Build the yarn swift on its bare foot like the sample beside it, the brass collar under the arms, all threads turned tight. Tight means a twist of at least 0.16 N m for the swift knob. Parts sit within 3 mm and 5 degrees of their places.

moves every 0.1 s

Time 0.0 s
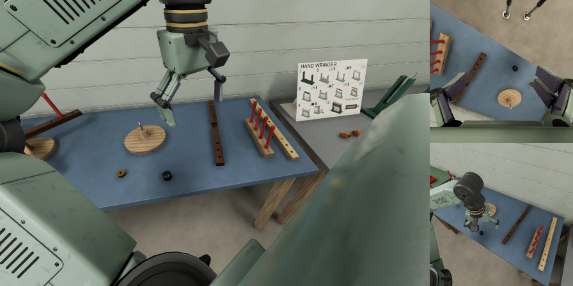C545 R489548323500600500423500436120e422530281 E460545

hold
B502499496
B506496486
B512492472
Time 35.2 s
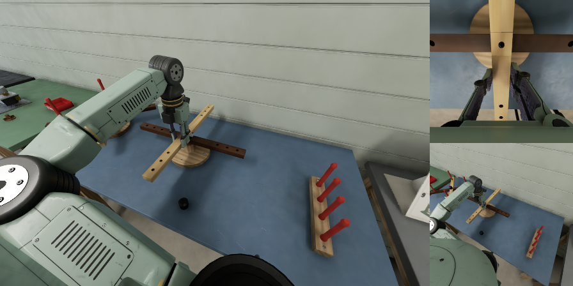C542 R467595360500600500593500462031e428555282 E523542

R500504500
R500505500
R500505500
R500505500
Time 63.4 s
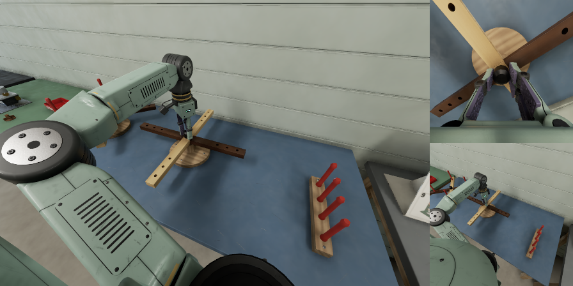C542 R473597372500600500455500589030e436546290 E523542

R500500500500557500500
R500500500500557500500
R500500500500557500500
R500500500500558500500
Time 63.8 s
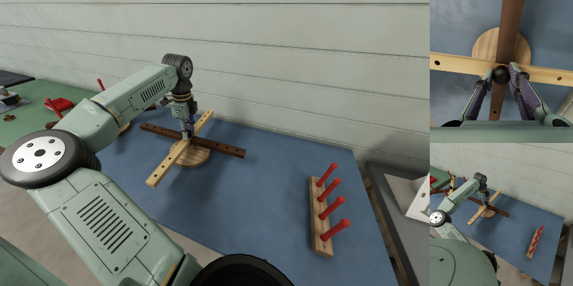C542 R473597372500600500535500594030e435551292 E523542

R500500500500557500500
R500500500500557500500
R500500500500557500500
R500500500500558500500e500500500
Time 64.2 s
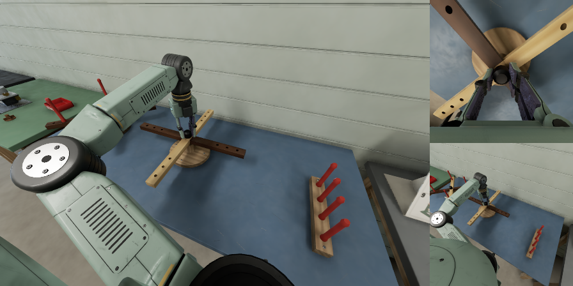C542 R472597372500600500592500540030e434555293 E523542

R500500500500557500500
R500500500500556500500
R500500500500557500500e500500500
R500500499500558500500e500495498
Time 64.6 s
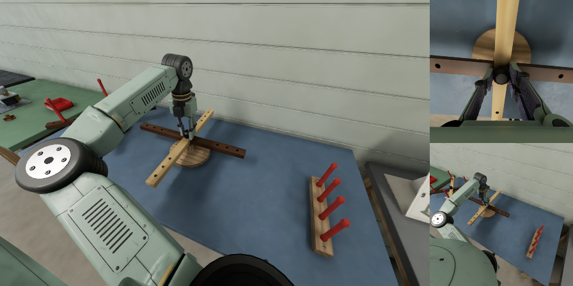C542 R473597372500600500592500460030e434556293 E523542

R500500499500557501500
R500500499500556500500
R500500499500556500500e500498499
R500500499500558500500
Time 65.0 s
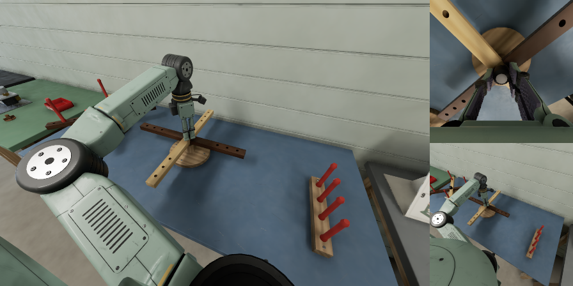C542 R473597372500600500535500406030e434556293 E523542

R499500499500558500500e500501500
R499500499500558500500e499504500
R499500499500557500500e500496498
R499500500500557500500
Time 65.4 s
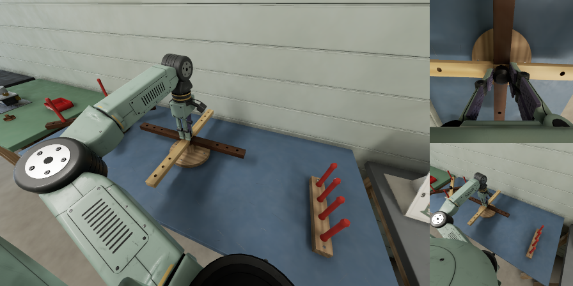C542 R473597372500600500456500410030e434556293 E523542

R499500500500557500500
R499500500500558500500e500499499
R499500500500558500500e500493496
R499500500500557500500
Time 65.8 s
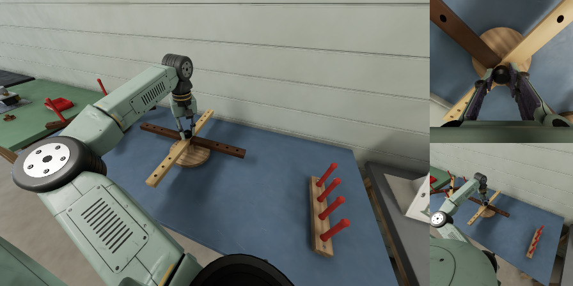C542 R473597372500600500408500462030e434555293 E523542

R499500500500553500500
R499500500500535500500
R499500500500514500500
hold
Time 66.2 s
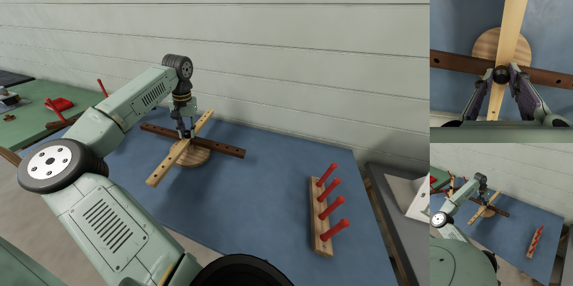C542 R473597372500600500402500521030e434557293 E523542

hold
R499500500500477500512
R499500500500454500500
R499500500500443500500
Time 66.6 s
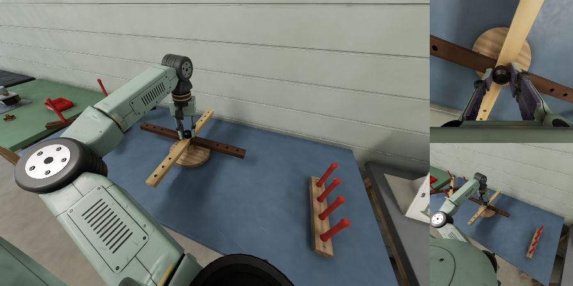C542 R472597372500600500400500492035e434556293 E523542

R500500500500443500500
R501500500500443500500
R501500500500444500500
R500500500500444500500e503485495
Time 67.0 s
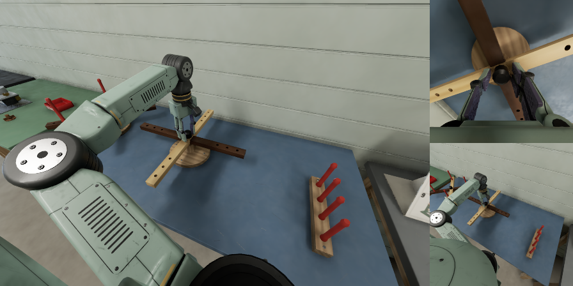C542 R473597372500600500438500422042e435551292 E523542

R500499500500444500500
R500499500500443500500
R500500500501443500500
R499500500501444500500e499499498
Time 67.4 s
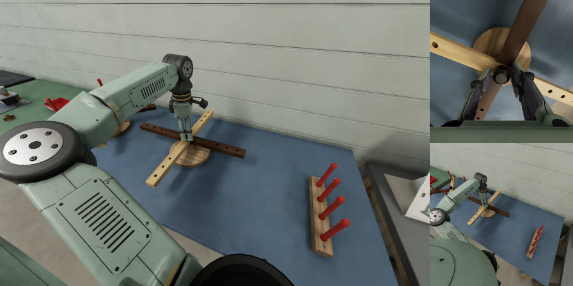C542 R473597372500600500513500401042e436545290 E523542

R499500500500443500500
R500500500500443499500e499503501
R501500500500444500500e499503501
R500500500500443500500
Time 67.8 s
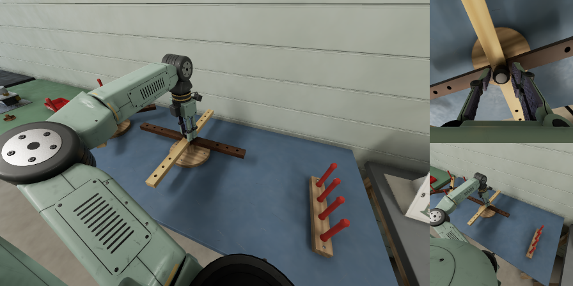C542 R472597372500600500580500441042e436546290 E523542

R500500500500443500500e500501500
R500500500500444500500
R500501500500443500500e500500500
R500500500500444500500e499503501
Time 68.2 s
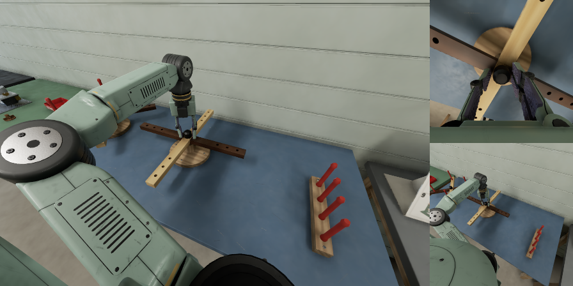C542 R472597372500600500598500518042e436545290 E523542

R500500500500444500500
R500500500500444500500e501496499
R500499500500444500500e499501500
R500500500500443500500
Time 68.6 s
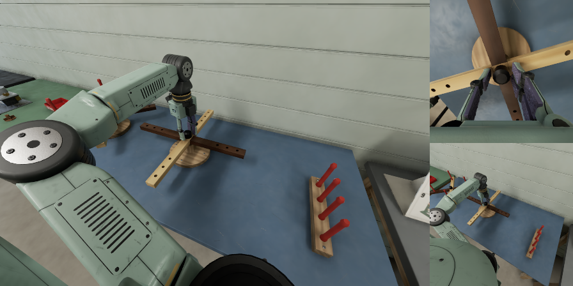C542 R473597372500600500555500583042e436546290 E523542

R500501500500444500500e500501500
R500500500500443500500e499502499
R500500500500444500500
R500500500500444500500e501498500
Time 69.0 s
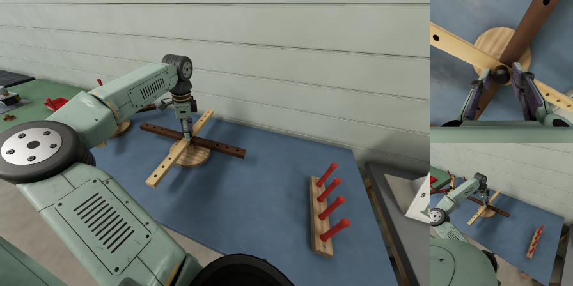C542 R472597372500600500478500598042e436545290 E523542

R500499500500447500480e499503500
R500500500500463500500
R500500500500487500500
R500500500500516500500
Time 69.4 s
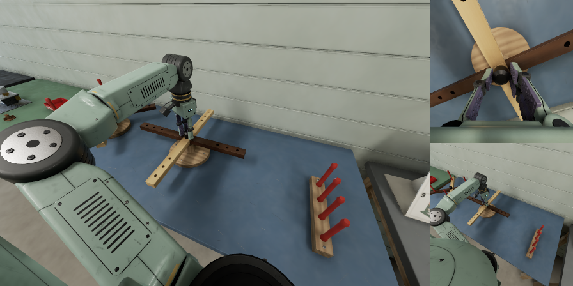C542 R472597372500600500433500574031e436545290 E523542

R500500500500540500500
R500500500500551500500
R500500500500555500500
R500500500500554500500
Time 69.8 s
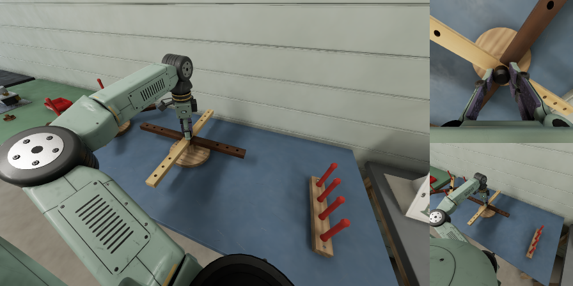C542 R472597372500600500491500600030e435549291 E523542

R500500500500553500500
R500500500500554500500
R500500500500553500500
R500500500500554500500e498513504
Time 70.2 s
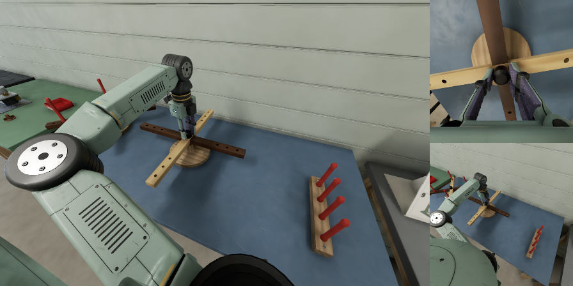C542 R472597372500600500562500578030e434553292 E523542

R500500499500554500500
R500500499500555500500e500498499
R500500499500554500500
R500500499500554500500
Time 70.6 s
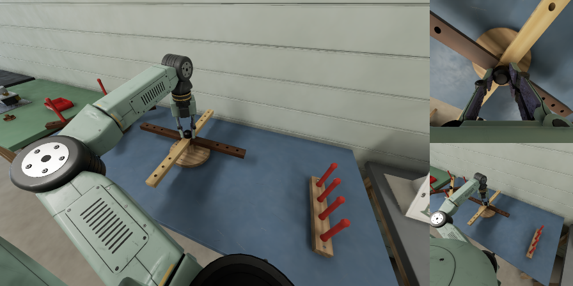C542 R472597372500600500599500513030e434555293 E523542

R500500499500554501500e499504501
R500500499500555501500e501494499
R499500499500555500500
R499500499500553500500
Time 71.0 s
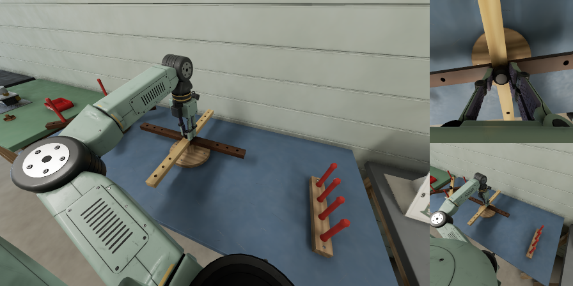C542 R473597372501600500580500440030e434555293 E523542

R499500499500553501500e500503502
R499500499500554501500e501493498
R499500499500553501500
R499500500500548501500
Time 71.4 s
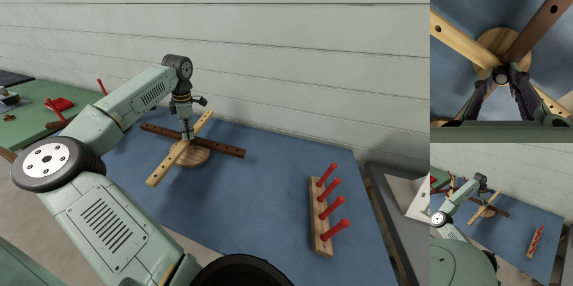C542 R473597372500600500516500401030e434555293 E523542

R499500500500542500500
R499500500500539500500e500496498
R499500500500540501500e501490496
R499500500501541500500
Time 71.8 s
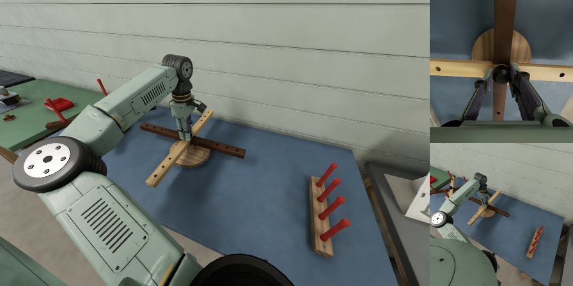C542 R473597372500600500460500408030e434555293 E523542

R499500499500538500500
R499500500499525500500
R499500500498510501500
R499500500499503501500
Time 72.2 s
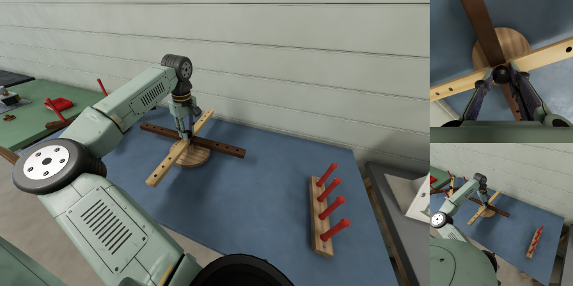C542 R473597372501600500431501427030e434556293 E523542

hold
hold
R499500500500501501512
hold
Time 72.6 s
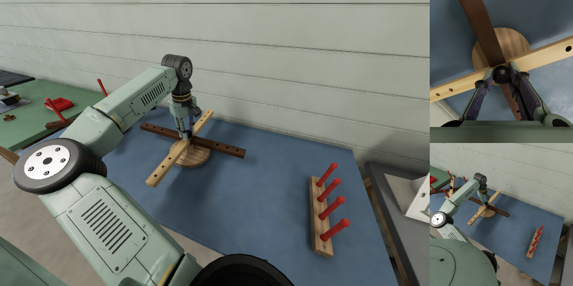C542 R473597372501600500431501428030e434556293 E523542

hold
hold
hold
hold
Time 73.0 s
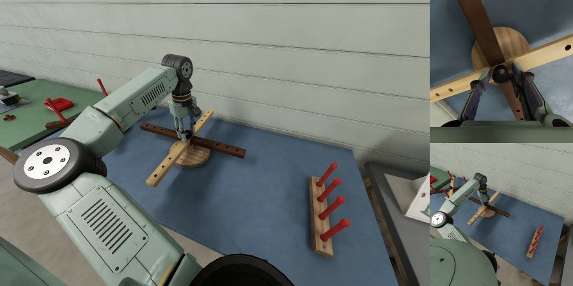C542 R472597372500600500430500429041e434556293 E523542

R500498500
R502490499500498500500
R505480497500497500500
R514470490500494500500
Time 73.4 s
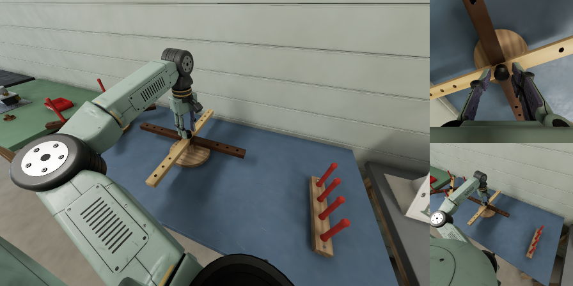C542 R474592371500600500432500426042e435554293 E523542

R523464483500491500500
R532465478500489500500
R537469475499488500500
R541475472499487500500
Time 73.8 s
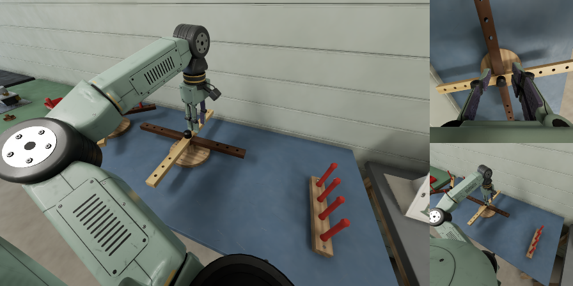C542 R485579363500600500443500418042e438545291 E523542

R542478471500487499500e507486500
R543481470500487499500e507494506
R545483469499487499500e509496510
R545487470499487500500e512495512
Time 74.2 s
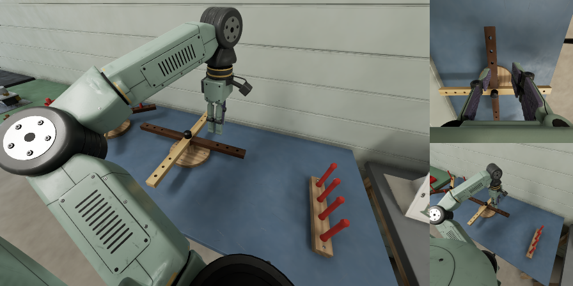C542 R505570349500600500462500408042e441541293 E523542

R546487469499487500500e514495514
R546489469499487499500e516493513
R546490468500487499500e518489512
R546492469500487500500e520486511
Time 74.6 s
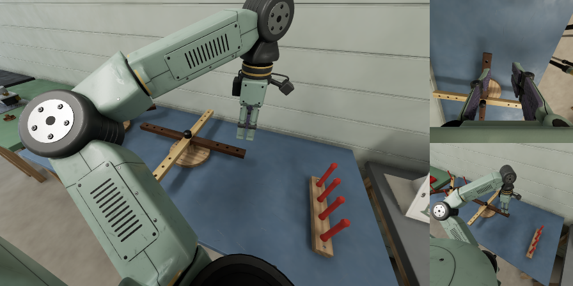C542 R524566336499600501480501402042e448537298 E523542

R545493469499487500500e523490516
R546496469499486499500e525489515
R546498469500486499500e527490516
R546500468500487499500e531498523
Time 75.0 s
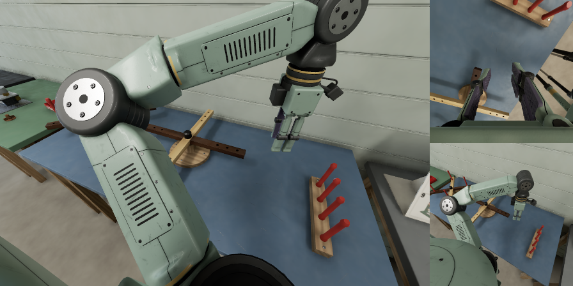C542 R543564323499600501499501400042e458532304 E523542

R546502468500487499500e535502526
R546505469499487499500e538503525
R545509469499486499500e541504524
R545515470500486499500e542505523
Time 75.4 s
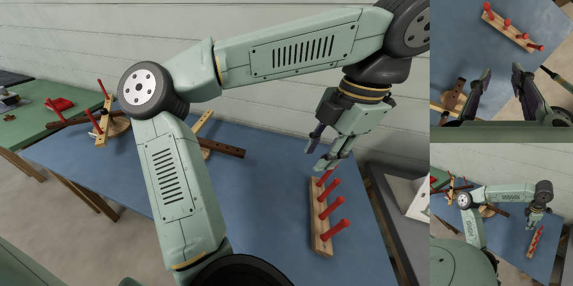C542 R562567310500600500519500402042e474532314 E523542

R543521471500486500500e543508522
R537529475500488500500e540516522
R531537479499489499500e534521520
R522545486500491499500e521519514
